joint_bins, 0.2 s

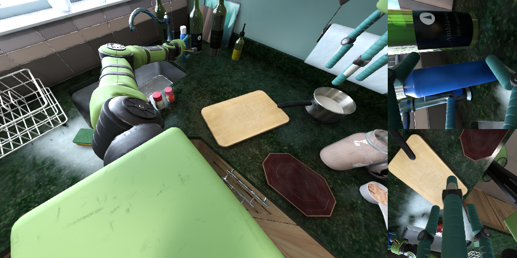R joints 136 -10 -120 47 -33 98 -108, 476 59 1232, 0 0 -100, -39 -92 0, 52. L joints 47 80 -67 62 -2 -14 -139, 548 749 989, 78 54 -31, 7 -57 -82, 97. Torso joints 741. Camera 91 55 1395, 31 41 -86, 80 -60 0

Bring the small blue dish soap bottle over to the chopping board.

111 120 120 118 125 117 148 130 137 118 123 109 133 137 118 243 128
